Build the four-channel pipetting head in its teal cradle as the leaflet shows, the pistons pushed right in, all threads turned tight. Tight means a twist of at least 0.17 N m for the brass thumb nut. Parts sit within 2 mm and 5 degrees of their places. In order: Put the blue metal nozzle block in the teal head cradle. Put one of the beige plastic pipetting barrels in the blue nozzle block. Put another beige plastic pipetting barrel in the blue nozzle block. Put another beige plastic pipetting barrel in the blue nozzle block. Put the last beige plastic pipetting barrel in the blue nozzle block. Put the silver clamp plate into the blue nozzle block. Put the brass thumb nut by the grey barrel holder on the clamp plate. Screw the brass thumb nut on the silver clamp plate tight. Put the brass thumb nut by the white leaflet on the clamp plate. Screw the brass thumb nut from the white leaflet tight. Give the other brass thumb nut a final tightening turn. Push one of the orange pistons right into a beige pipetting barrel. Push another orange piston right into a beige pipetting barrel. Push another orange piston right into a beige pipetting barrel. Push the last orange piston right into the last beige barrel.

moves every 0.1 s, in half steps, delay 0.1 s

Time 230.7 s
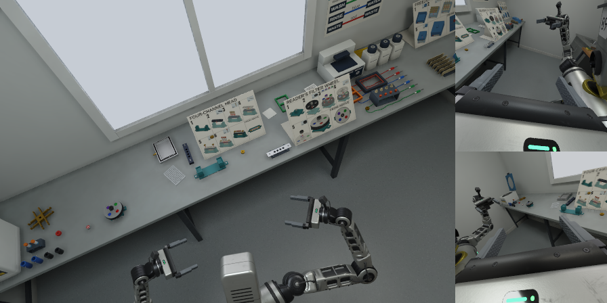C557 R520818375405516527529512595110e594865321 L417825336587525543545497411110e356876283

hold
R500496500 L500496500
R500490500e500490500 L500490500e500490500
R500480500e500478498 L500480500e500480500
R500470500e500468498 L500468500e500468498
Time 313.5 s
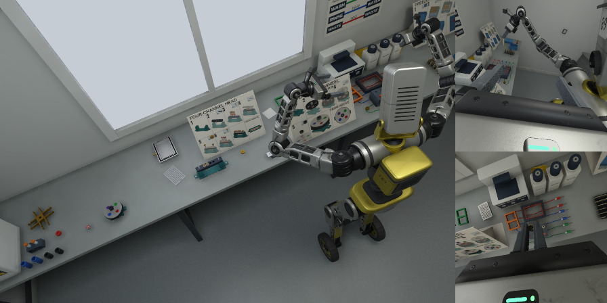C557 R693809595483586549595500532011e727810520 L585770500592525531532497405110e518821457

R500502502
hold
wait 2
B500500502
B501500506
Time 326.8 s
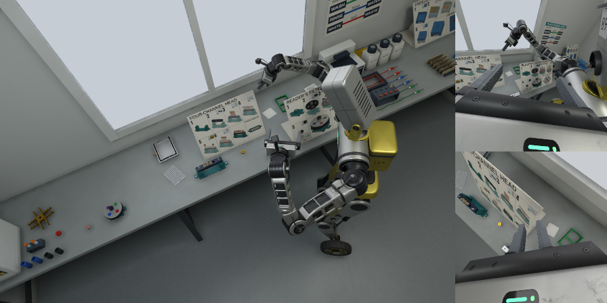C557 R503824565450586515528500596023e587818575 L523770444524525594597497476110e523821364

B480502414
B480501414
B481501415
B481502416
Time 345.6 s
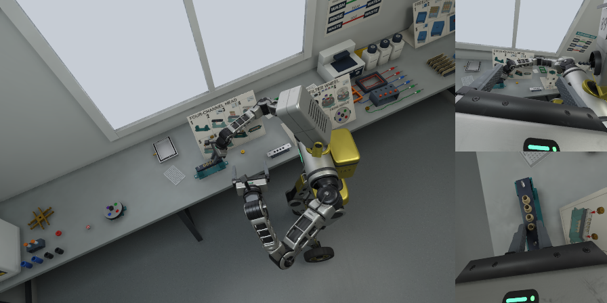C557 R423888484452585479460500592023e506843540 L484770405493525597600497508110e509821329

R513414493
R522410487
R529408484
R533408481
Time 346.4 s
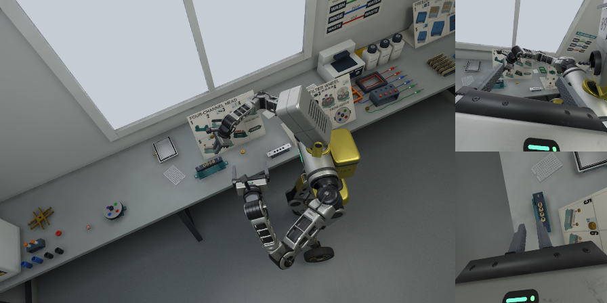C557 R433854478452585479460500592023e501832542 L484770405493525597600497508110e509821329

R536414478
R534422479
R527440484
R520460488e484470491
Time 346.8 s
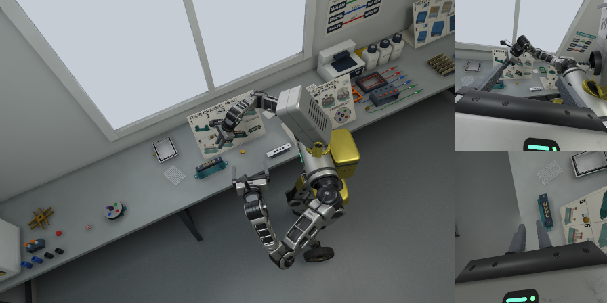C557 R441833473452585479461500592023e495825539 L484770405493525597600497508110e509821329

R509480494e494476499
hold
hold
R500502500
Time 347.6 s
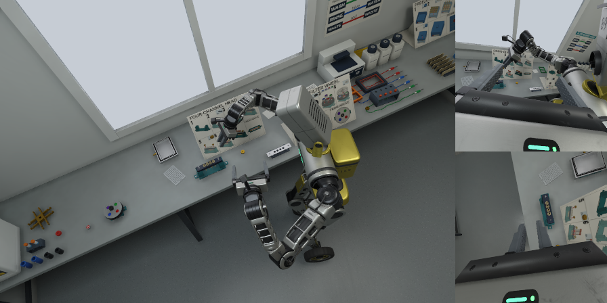C557 R445828473452585480461500592023e494821539 L484770405494525597600497507110e509821329

R503500504 L501500504 B484501453
B480501442
B477501434
B476502429
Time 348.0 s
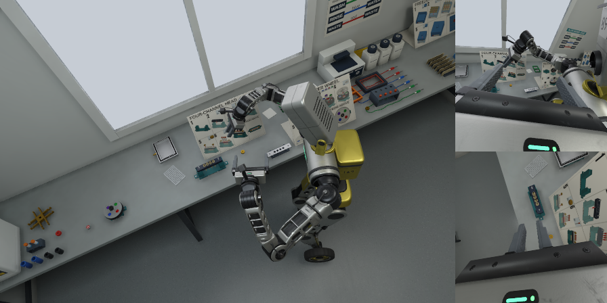C557 R457828489450585486473500596023e515821548 L487770417507525597600497494110e502821338

R500500502 B475502426
B474502425
B475502428
B477501434
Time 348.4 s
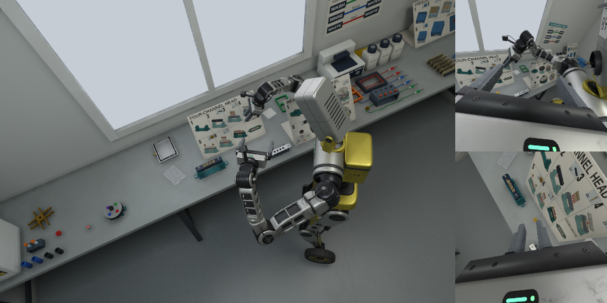C557 R482828512448585497495500600023e551821557 L496770435528525593596497472110e493821355

B481501442
B484501452
R498500498 B488501464
B493500478
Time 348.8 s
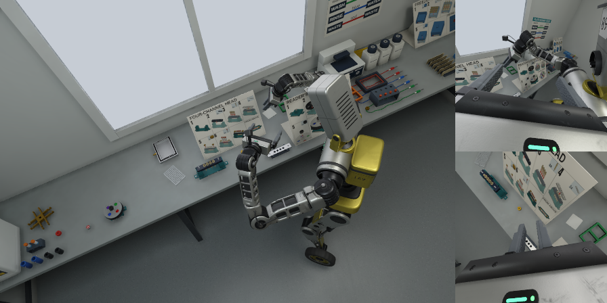C557 R506828527448585506513500599023e582821558 L506770448544525586590497456110e488821370

R498500498
R496502499 L498500498
hold
hold
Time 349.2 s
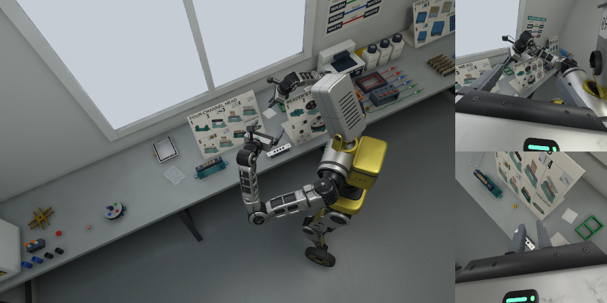C557 R511828529449585509517500599023e588821558 L508770451547525585588497452110e488821373

hold
hold
hold
R504504499500498500500
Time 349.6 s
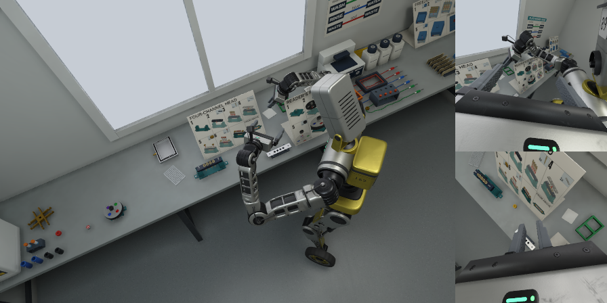C557 R510828529449585509517500599023e588821558 L508770451547525585588497452110e488821373

R523528493500492500500
R542554487500484498521
R545574472500480498500
R538586457500476498500
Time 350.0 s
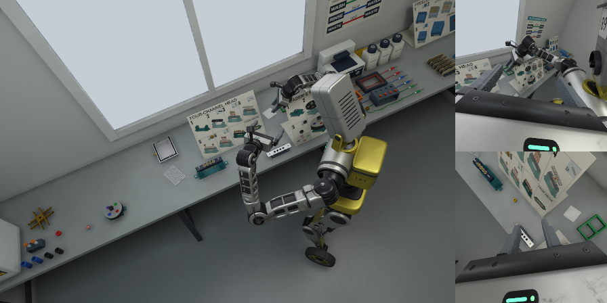C557 R516835527449586505509500600044e594824559 L508770451547525585588497452110e488821373

R526592448499474496500
R515592444500476498500
R507594445500476498500
R502598449500476498500
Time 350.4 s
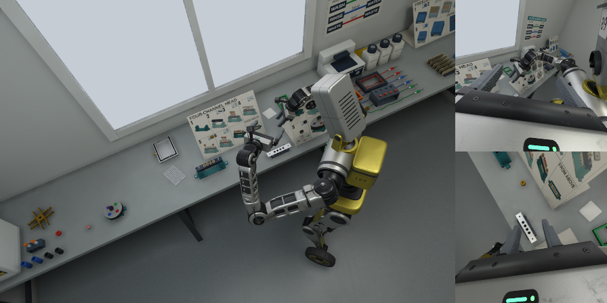C557 R521855515450587495491500600044e603831558 L508770451547525585588497452110e488821373

R499600457500476500500
R501602465500476500500
R503602475500476500500
R502598481500476500500
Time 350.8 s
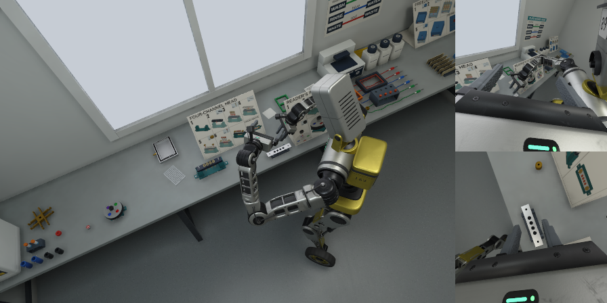C557 R521877507452587486473500596044e606839555 L508770451547525585588497452110e488821373

R504578489500482500500
R503554495502488500500
R502528500
R500510500500498500500
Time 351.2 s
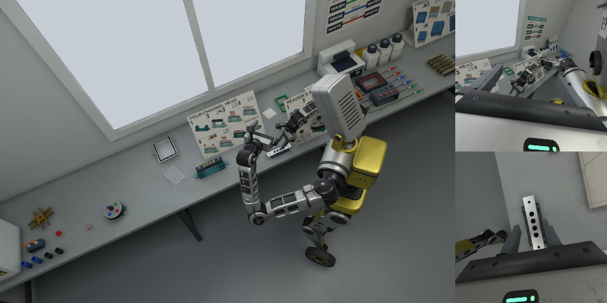C557 R522892504455587481461500592044e609844552 L508770451547525585588497452110e488821373

R500500500
hold
hold
hold
R496522499
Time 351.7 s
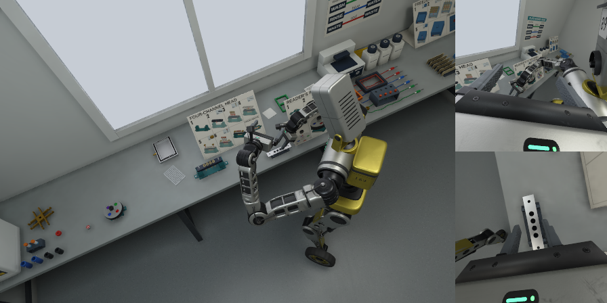C557 R522892505455587481461500592044e609844552 L508770451547525585588497452110e488821373

R492542500
R492548500500500498500
R492540500
R496534499
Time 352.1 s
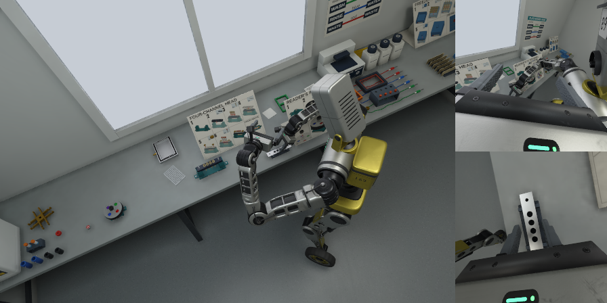C557 R520900505455587481461500592044e608847550 L508770451547525585588497452110e488821373

R500526498
R500514500
R500504500
hold
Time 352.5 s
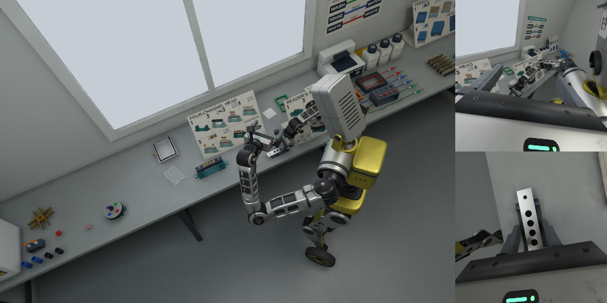C557 R520905504455587481461500592044e608850549 L508770451547525585588497452110e488821373

hold
R500500500500500500460
R500500500500500500460
R500500500500500500468
hold
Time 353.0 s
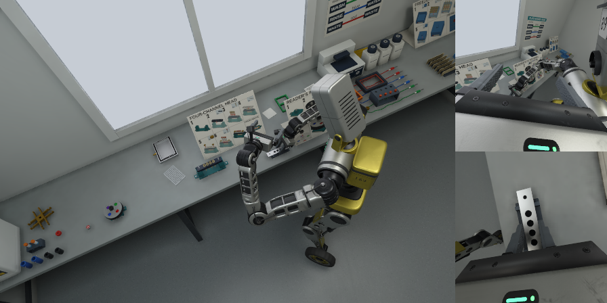C557 R520905504455587481461500592029e608850549 L508770451547525585588497452110e488821373

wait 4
R495464503500504500500
R487428505500510500500e484478513
R478404513500516500500
R478396521500520500500
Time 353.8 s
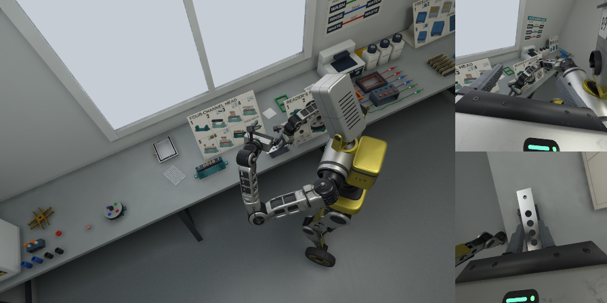C557 R519898505455587482464500593029e607847550 L508770451547525585588497452110e488821373

R485392528500522500500
R494392532500524500500
R503394536500524500500
R508394537500522500500
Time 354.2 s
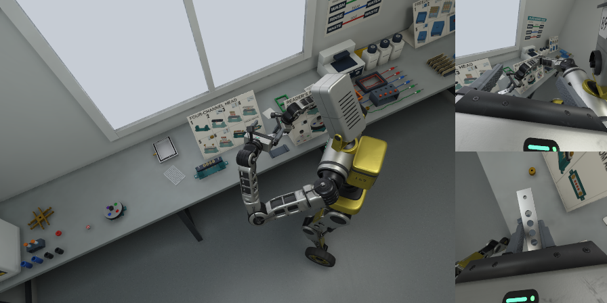C557 R516872511452587491482500598029e602841553 L508770451547525585588497452110e488821373

R510396539500522500500
R512396538500522500500
R510396539500522498500
R506396538500522498500
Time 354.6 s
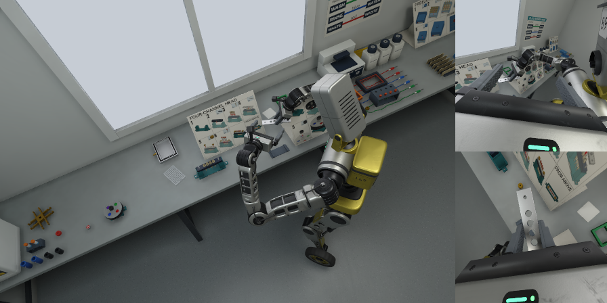C557 R518849520451587499499500600029e600832557 L508770451547525585588497452110e488821373

R497396535500522500500e463450508
R488402531502522500500e463436510
R480424522502518500500e469438506
R477450515500512502500e476456501
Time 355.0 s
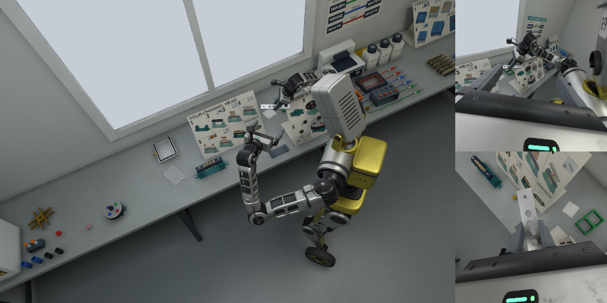C557 R517828527452588507515500599029e593821559 L508770451547525585588497452110e488821373

R485476507e490474500
R494494501500502500500e494492499
Re500496500
hold
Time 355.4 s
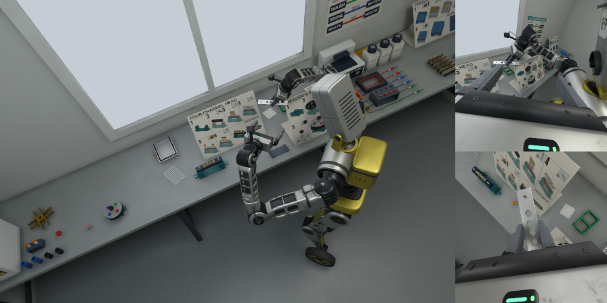C557 R514823528453588509519500598029e589814559 L508770451547525585588497452110e488821373

hold
hold
hold
B501500503
B505500513
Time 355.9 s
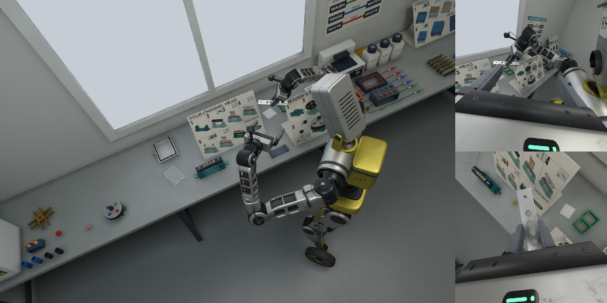C557 R514823528453588509519500598029e589814559 L508770451547525585588497452110e488821373

B509500526
R496500499 B514501540
L498500498 B518501551
B522501561
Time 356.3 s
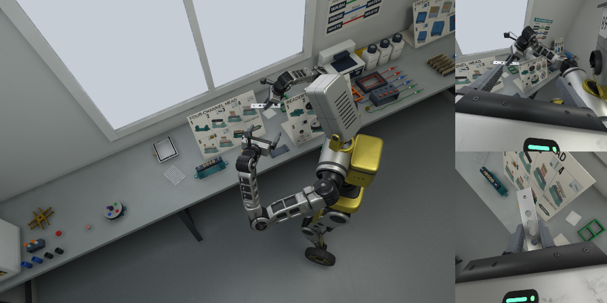C557 R502823522452587505510500600029e577814560 L503770444539525589592497461110e489821367

B525501568
R498500498 L500500498 B526502573
B526502575
B526502574
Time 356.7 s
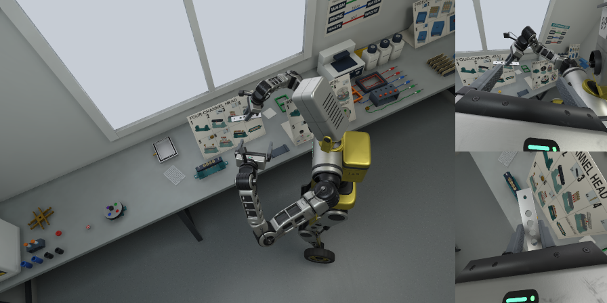C557 R478823508452588496492500600029e542814557 L493770431522525594597497478110e494821351

B525501571
B523501565
B520501556
R502498502 B516501545
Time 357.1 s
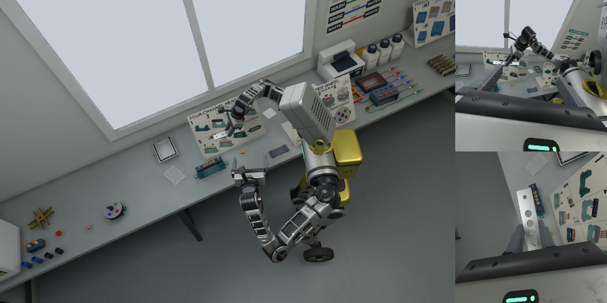C557 R452823482454588485469500595029e506814547 L485770411500525597600497501110e504821335

B512501533
L501500504 B507500520
R502500502
R503500504
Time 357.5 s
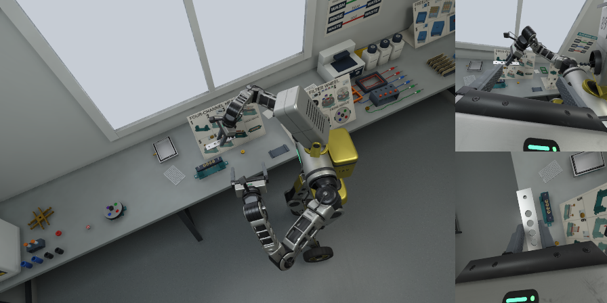C557 R445823471456588481461500592029e490814539 L483770403491525596599497510110e509821328

hold
hold
hold
hold
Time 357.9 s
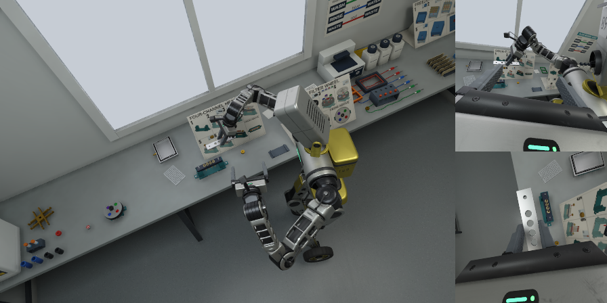C557 R445823472455588481461500592029e490814540 L483770404492525596600497509110e509821328

hold
R487528505
R471560508
R460582512
R456586513
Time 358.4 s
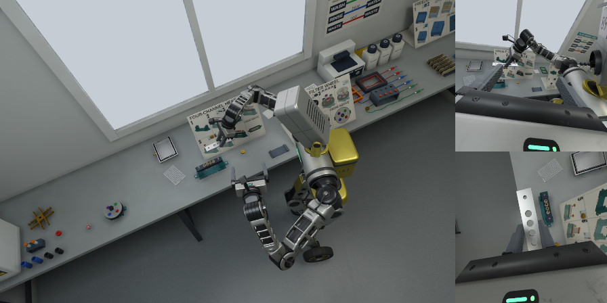C557 R442829473456588481461500592029e492817541 L483770404492525596600497509110e509821328

R456590513
R456590513
R454590516
R454590514
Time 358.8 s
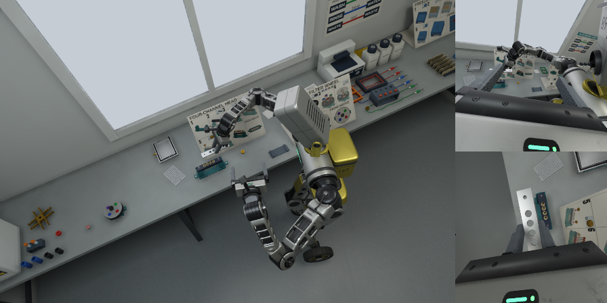C557 R433849476456588481461500592029e495824542 L483770404492525596600497509110e509821328

R456590513
R458590513
R458586513
R461582510
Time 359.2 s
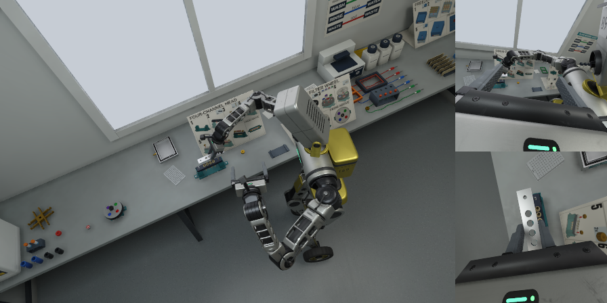C557 R424866478456588481461500592029e496831541 L483770404492525596600497509110e509821328

R471566506
R483546506
R492522502
R498508500
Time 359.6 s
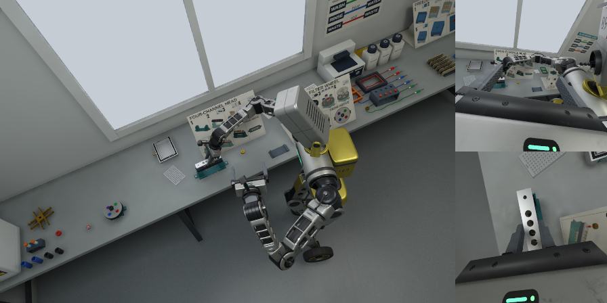C557 R416883481456588481461500592029e496836538 L483770404492525596600497509110e509821328

hold
hold
hold
R500498500
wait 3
R500500500500498502500
R500502500
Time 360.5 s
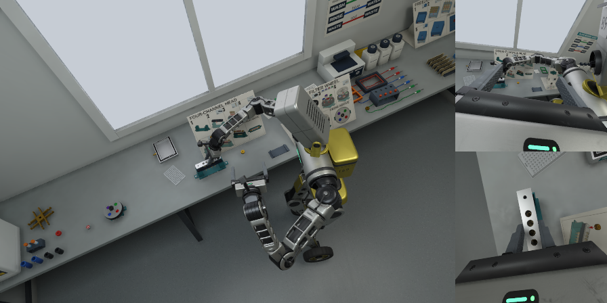C557 R416884481456588481461500592029e496836537 L483770404492525596600497509110e509821328

R500510500498500500500
R500516500
R500512500500500500500
hold
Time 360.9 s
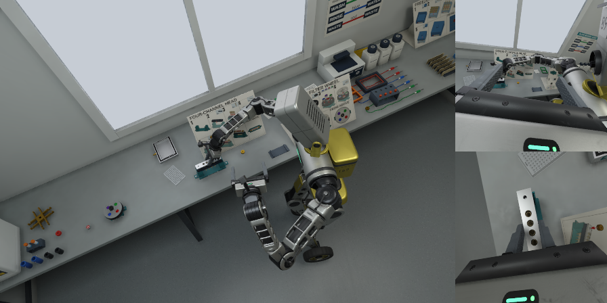C557 R416886481455587480460500592029e497837537 L483770404492525596600497509110e509821328

hold
hold
R500508500
R500514500
R500512500
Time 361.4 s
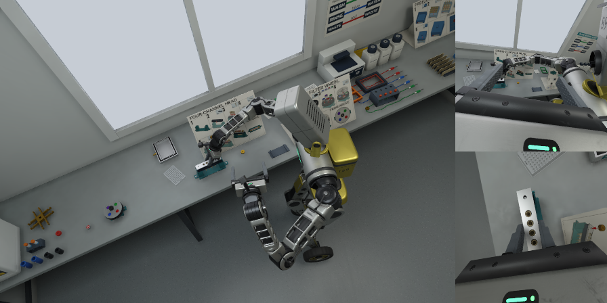C557 R416887481455587481460500592029e497837537 L483770404492525596600497509110e509821328

hold
hold
R500500500500500500515
hold
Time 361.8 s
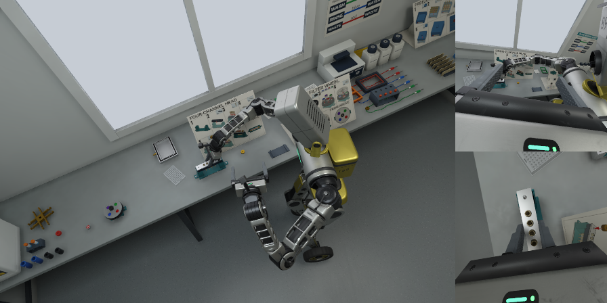C557 R416889481455587481460500592029e497838537 L483770404492525596600497509110e509821328

hold
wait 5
R502502500
hold
hold
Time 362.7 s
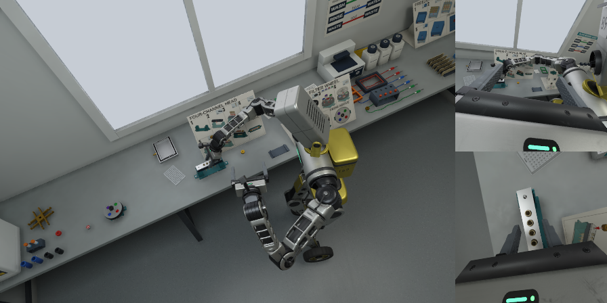C557 R416889481455587481460500592044e497838537 L483770404492525596600497509110e509821328

hold
R500464502
R504426507
R512408526
R521408543
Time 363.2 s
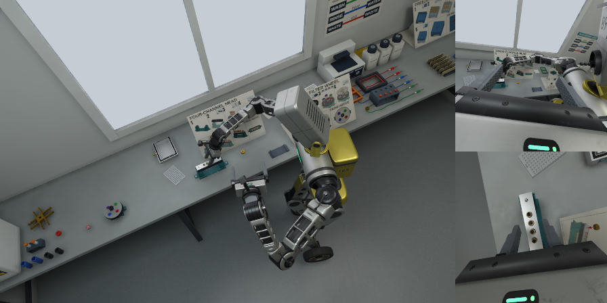C557 R417881481455587481460500592044e497835539 L483770404492525596600497509110e509821328

R526408556
R529412559
R531414561
R531416563
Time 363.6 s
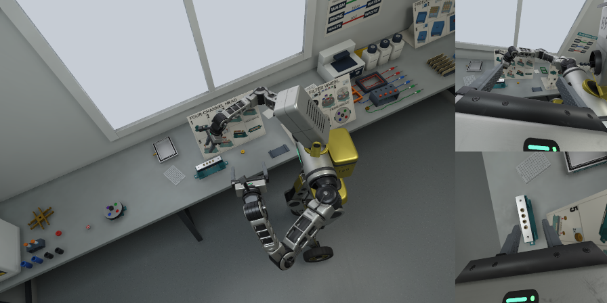C557 R422861492455587481460500592044e502826548 L483770404492525596600497509110e509821328

R532416565
R532418565
R532420565
R529424561
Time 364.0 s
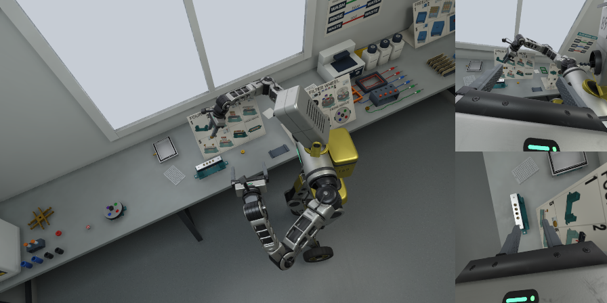C557 R429843506455587481460500592044e511817555 L483770404492525596600497509110e509821328

R523442550
R518464537
R510482520
hold
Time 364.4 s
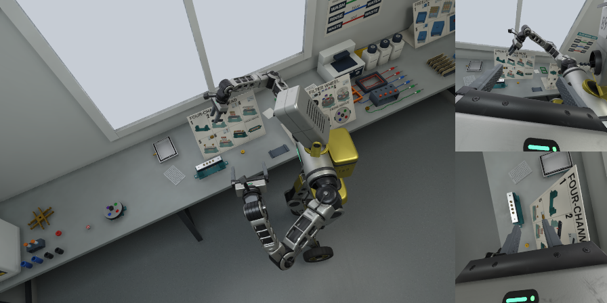C557 R434831517455587480460500592044e517811559 L483770404492525596600497509110e509821328

hold
hold
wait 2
B498500495
B495500487
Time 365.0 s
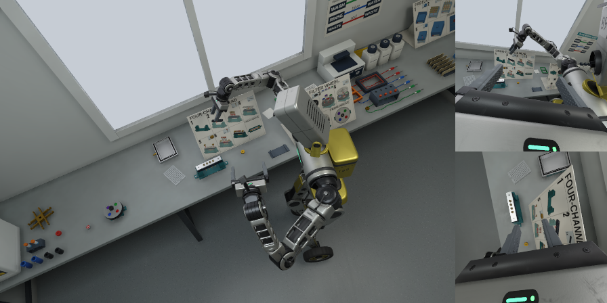C557 R435830518455587481460500592044e518811559 L483770404492525596600497509110e509821328

B491500477
R503500504 B488500468
L500500502 B485501459
L500500502 B481501450
